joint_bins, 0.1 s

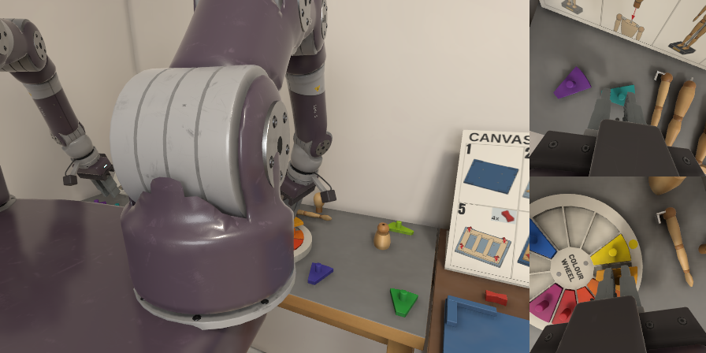R joints -4 45 30 70 43 26 -105, 574 -87 55, 24 32 -92, 93 -34 12, 12. L joints 36 44 33 63 44 22 -73, 546 469 66, 46 1 -89, 2 -100 0, 22. Torso joints 696. Base. Camera -139 -314 383, 89 36 -29, 37 -93 -2

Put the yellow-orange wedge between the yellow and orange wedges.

128 130 128 127 128 128 128 0 128 128 128 128 128 128 128 61 128 128 128 128
